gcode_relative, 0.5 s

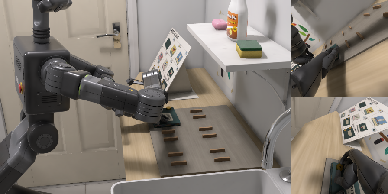R 482 -79 802, -1 0 -100, 66 75 0, 9, tips 17 29 107, 18 63 109, 7 44 67, -10 40 59, -21 40 54. L 383 -179 769, 22 -5 -98, -95 20 -22, 29, tips 56 -104 74, 26 -144 96, 4 -153 102, -18 -145 97, -40 -123 85. Base. Camera -217 -1505 1560, 38 83 -40, 90 -43 -3

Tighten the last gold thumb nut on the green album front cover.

T1 G91 G1 X-1.3 Y-0.7 Z0.2 A-0.1 B-0.3 C-54.8 S0.0
T1 M100 (thumb) -0.1 1.0 -0.9
T1 M100 (middle) 0.0 1.1 -3.3
T1 M100 (ring) 0.5 0.9 -1.4
T1 M100 (little) -0.4 0.8 -1.0
T2 G91 G1 X0.0 Y0.0 Z0.0 A0.0 B0.0 C0.0 S14.5
